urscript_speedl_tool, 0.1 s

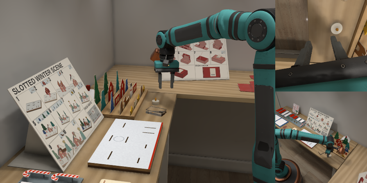R 136 455 1380, 1 100 0, -100 1 -9, 45. Base. Camera 548, 0 33 94, 100 0 0

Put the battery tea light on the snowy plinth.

speedl(in_tool([0.000, 0.000, 0.000, 0.00, 0.00, 0.00]), a=5)
rq_move(151)
set_base([0.000, 0.000, 0.00])
